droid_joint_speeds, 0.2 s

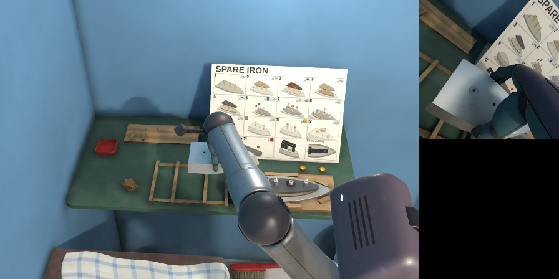R joints -47 33 -72 90 16 45 25, 587 -89 984, -1 -1 -100, 71 -71 0, 83, tips 15 -1 125, 24 98 125, 6 96 125, -10 43 56, -22 42 51. Torso joints 546. Base. Camera -202 623 2014, 56 -48 -67, -66 -75 0

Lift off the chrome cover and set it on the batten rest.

[0.20, 0.49, 0.27, -0.61, 0.15, 0.24, 0.34, 0.29, 0.000, 0.000, 0.000, 0.000, 0.000, 0.000, 0.000, 0.000, 0.000, 0.000, 0.000, 0.000, 0.000, 0.000, 0.000, 0.000, 0.000, 0.000, 0.00]
